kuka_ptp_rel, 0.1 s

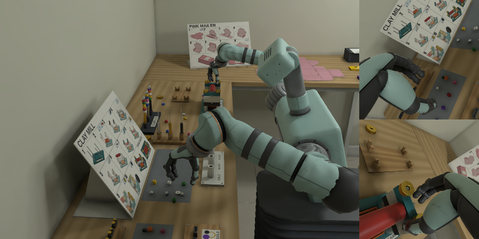R joints 129 131 -106 97 96 -91 79, 388 -677 123, -1 0 -100, 49 -87 0, 39, tips 10 11 104, 20 63 105, 6 63 105. L joints 81 119 -40 113 143 -80 24, 452 359 228, 0 0 -100, -90 43 0, 40, tips 12 -13 104, 20 -66 105, 5 -66 105. Torso joints 128. Base. Camera 372 1173 783, 10 -90 -43, -100 -9 -2

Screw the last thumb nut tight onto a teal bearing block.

R: PTP_REL {A1 -0.25, A2 1.50, A3 0.74, A4 0.47, A5 0.15, A6 -0.17, A7 -1.09}
R: GRIP(35.5)
R: SET_thumb({thumb_x -1.1, thumb_y -0.9, thumb_z -0.2})
L: PTP_REL {A1 0.03, A2 0.14, A3 -0.05, A4 0.06, A5 0.08, A6 0.07, A7 -0.09}
L: GRIP(39.9)
